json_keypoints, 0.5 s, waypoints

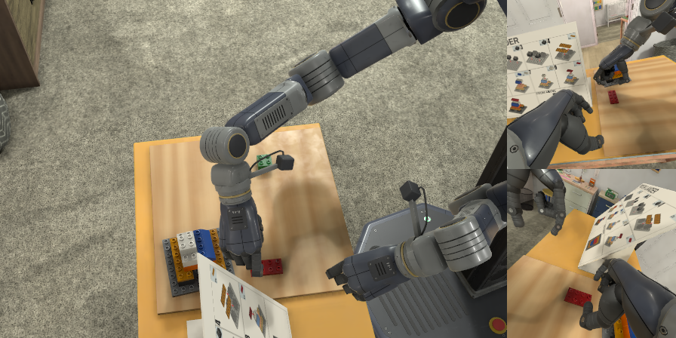R 557 13 65, -23 10 -97, 38 93 1, 28, tips 16 17 107, 16 77 107, 6 44 74, -10 40 66, -21 39 60. L 431 119 119, 0 -42 -91, -100 0 0, 31, tips 15 -15 125, 15 -79 125, 6 -44 74, -10 -40 67, -21 -39 60. Base. Camera 769 516 1103, -21 -55 -81, -93 37 0
{"right": {"points": [583.8, 1.1, 181.6, 547.7, -9.3, 65.1, 565.8, 35.1, 65.4], "thumb": [15.8, 17.3, 106.5], "index": [16.2, 76.5, 107.2], "middle": [6.5, 43.9, 74.4], "ring": [-9.7, 40.4, 66.5], "little": [-21.4, 39.4, 59.9]}, "left": {"points": [430.3, 170.0, 227.5, 405.3, 119.4, 118.7, 456.0, 119.6, 118.7], "thumb": [15.0, -15.4, 124.6], "index": [15.0, -78.5, 125.2], "middle": [6.3, -43.6, 74.3], "ring": [-9.7, -40.1, 66.6], "little": [-21.3, -39.0, 60.0]}, "base": [0.0, 0.0, 0.000]}

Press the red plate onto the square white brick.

{"right": {"points": [574.0, 9.6, 146.8, 539.6, -5.4, 30.4, 552.6, 40.8, 30.5], "thumb": [15.7, 17.2, 106.5], "index": [16.1, 77.0, 107.5], "middle": [6.5, 43.9, 74.5], "little": [-21.2, 39.5, 60.0]}, "left": {"points": [430.2, 169.9, 227.5, 405.4, 119.3, 118.6, 455.8, 119.5, 118.7], "thumb": [14.9, -15.3, 124.6], "middle": [6.3, -43.4, 74.8], "ring": [-9.7, -40.1, 66.8], "little": [-21.0, -38.8, 60.3]}, "base": [-0.1, -0.1, 0.000]}
